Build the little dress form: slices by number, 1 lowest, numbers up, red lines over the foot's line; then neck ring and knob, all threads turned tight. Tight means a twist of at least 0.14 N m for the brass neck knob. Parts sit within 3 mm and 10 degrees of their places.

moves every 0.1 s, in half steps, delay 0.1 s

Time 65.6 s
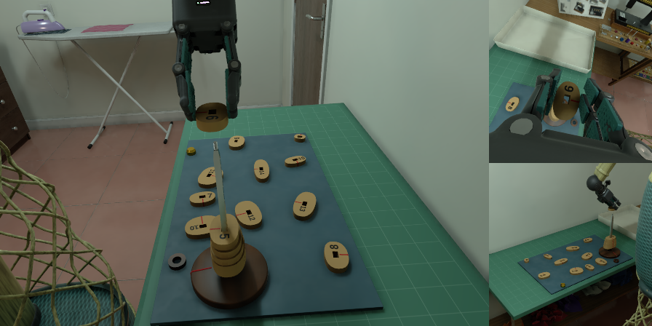C533 R490538349504571429400500494041e449399331

R499558498499500498500
R500560500
R498566501
R498572501
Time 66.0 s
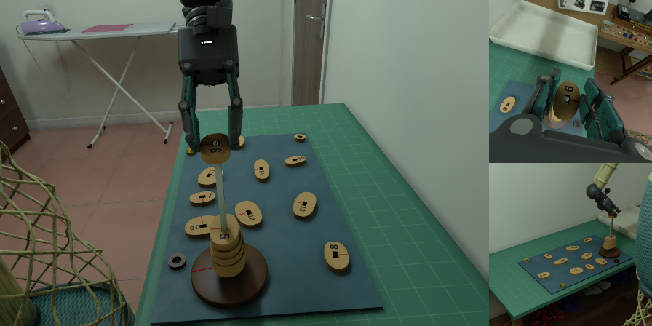C533 R490551348504570429400501495041e456406335

R500586500
R500598500
R500604500
R498598501
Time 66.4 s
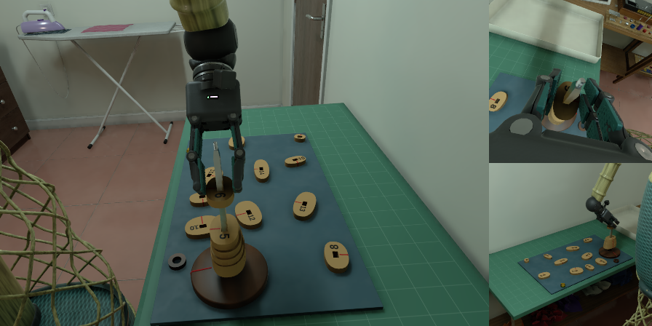C533 R490571348504570429400501495041e464421340

R498572501
R498544501
R500520500
hold
